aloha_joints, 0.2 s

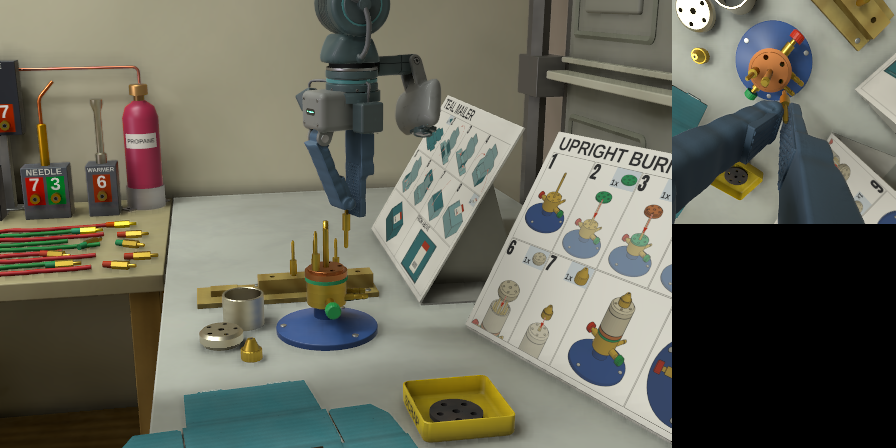R joints 14 48 80 0 52 75, 660 -160 171, 0 0 -100, 100 2 0, 3. Torso joints 229. Base. Camera 97 -1012 427, 52 82 -26, 84 -54 -1
[0.249, 0.829, 1.400, 0.002, 0.912, 1.304, 0.04, 0.229, 0.000, 0.000, 0.000]

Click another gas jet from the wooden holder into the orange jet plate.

[0.271, 0.843, 1.377, -0.003, 0.915, 1.249, 0.00, 0.229, 0.000, 0.000, 0.000]
